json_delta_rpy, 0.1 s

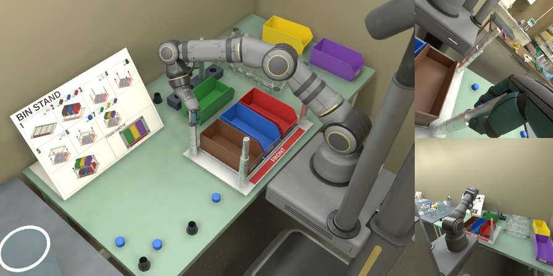R 460 193 168, 0 0 -100, -93 38 0, 12, tips 13 25 104, 18 50 106, 4 48 105. Base. Camera -201 884 1146, 44 -51 -74, -75 -66 1

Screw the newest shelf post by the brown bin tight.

{"arm": {"position": {"x": 0.0, "y": 0.1, "z": -0.3}, "rotation": {"roll": 0.0, "pitch": -0.1, "yaw": -11.2}, "grip": 0.00, "thumb": {"thumb_x": -0.1, "thumb_y": 1.5, "thumb_z": -0.9}, "index": {"index_x": 0.0, "index_y": -1.7, "index_z": -0.8}}}
